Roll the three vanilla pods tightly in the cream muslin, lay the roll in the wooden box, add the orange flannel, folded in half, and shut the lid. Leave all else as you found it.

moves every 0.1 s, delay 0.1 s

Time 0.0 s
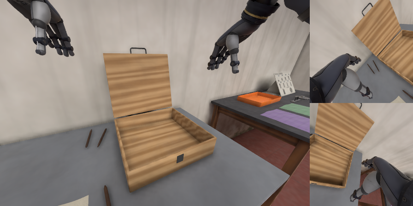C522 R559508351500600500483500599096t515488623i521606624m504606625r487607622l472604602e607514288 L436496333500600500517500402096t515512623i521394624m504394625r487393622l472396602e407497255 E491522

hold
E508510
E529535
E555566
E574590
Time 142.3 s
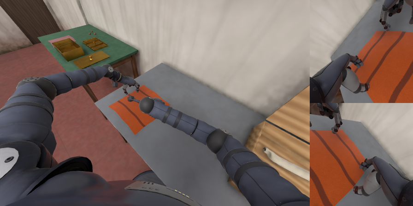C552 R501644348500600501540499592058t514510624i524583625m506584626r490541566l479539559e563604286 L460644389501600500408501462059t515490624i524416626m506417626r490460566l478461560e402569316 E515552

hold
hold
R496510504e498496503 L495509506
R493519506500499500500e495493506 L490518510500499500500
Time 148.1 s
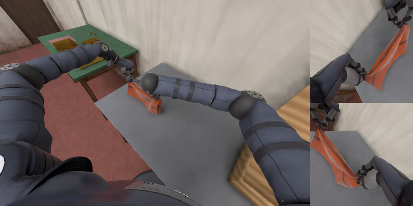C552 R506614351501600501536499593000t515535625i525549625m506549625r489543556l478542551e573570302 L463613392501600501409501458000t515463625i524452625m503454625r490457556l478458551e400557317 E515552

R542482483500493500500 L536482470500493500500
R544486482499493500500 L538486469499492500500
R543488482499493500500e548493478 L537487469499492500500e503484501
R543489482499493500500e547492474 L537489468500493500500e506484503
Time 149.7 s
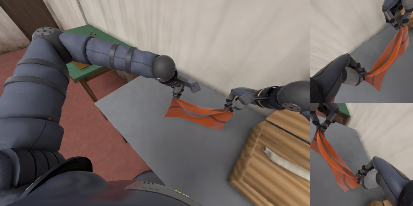C552 R584597319500600501493499600000t515535625i525549625m506549625r489543556l478542551e639558237 L530597336501600501437501423000t515463625i524452625m503454625r490457556l478458551e432538331 E515552

R546495482499491500500 L541496467499493500500e556491502
R549496480500490500500 L543495466499494500500e559493497
R550496479500489500500 L543495465500495500500e558495493
R549495480499489500500 L542496465500495500500e558496488
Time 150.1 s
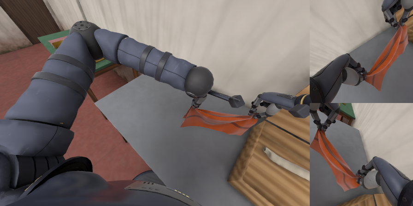C552 R605595311500600501479499598000t515535625i525549625m506549625r489543556l478542551e640553215 L549595321500600500445500417000t515463625i524452625m503454625r490457556l478458551e457535332 E515552

R543495482499490500500 L537497469500495500500e552501486
R532497487500492500500 L528498478500496500500e537511490
R519498492500495500500 L517498487e522513494
R507499497 L506499495e508506498
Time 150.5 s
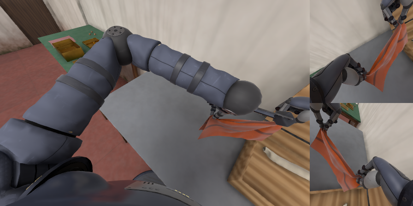C552 R622594304499600500466499594000t515535625i525549625m506549625r489543556l478542551e638551204 L563594309500600500450500413000t515463625i524452625m503454625r490457556l478458551e478537327 E515552

Le501502500
hold
hold
hold
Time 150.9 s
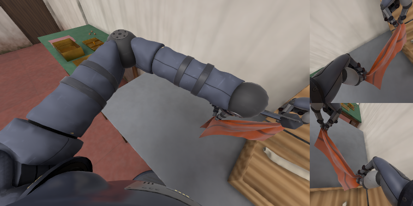C552 R623593303500600500465500594000t515536625i525549625m506549625r489543556l478542551e638551203 L564594308500600500450500413000t515463625i524452625m503454625r490457556l478458551e481538326 E515552

B500500499
B499500492
B498500480
B497500468
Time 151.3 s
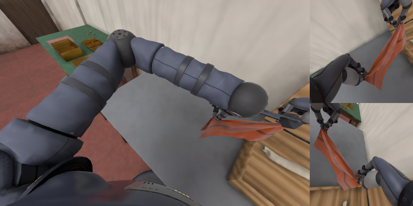C552 R623594303500600500465500594000t515536625i525549625m506549625r489543556l478542551e639551204 L564594308500600500450500413000t515463625i524452625m503454625r490457556l478458551e480538326 E515552

R502500498 L501499497 B495500457
R502500498 B494500447
L501500498 B493500438
R500499498 B493500432
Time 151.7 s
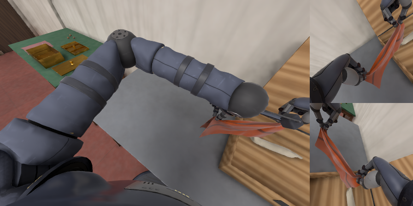C552 R624594303500600500466500594000t515535625i525549625m506549625r489543556l478542551e639551206 L564594308500600500450500413000t515463625i524452625m503454625r490457556l478458551e478538326 E515552

B492501428
B492501425
B492501425
B492501427
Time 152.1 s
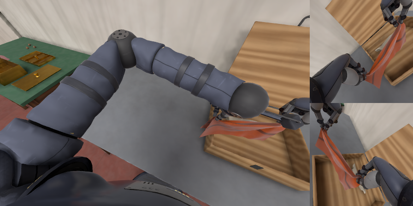C552 R624594303500600500466500594000t515536625i525549625m506549625r489543556l478542551e639550207 L565594308500600500450500413000t515463625i524452625m503454625r490457556l478458551e478538326 E515552

B492501430
B493500435
B494500442
B494500451
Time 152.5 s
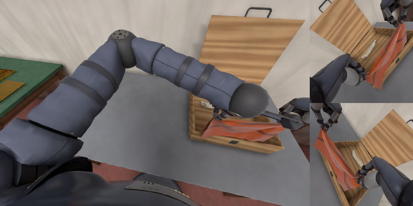C552 R624594303499600500466500594000t515536625i525549625m506549625r489543556l478542551e638550206 L565594308500600500450500413000t515463625i524452625m503454625r490457556l478458551e479538326 E515552

R499500501 B495500461
R498500501500500499500 B497500472
L498499501 B499500484
R498500503 L498500502
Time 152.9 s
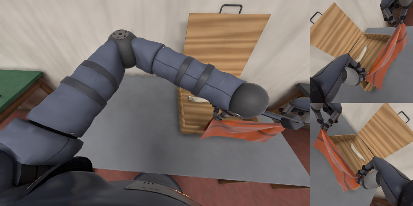C552 R624594303500600500466500594000t515536625i525549625m506549625r489543556l478542551e638551204 L565594308500600500450500413000t515463625i524452625m503454625r490457556l478458551e480538327 E515552

hold
hold
R500499499
hold
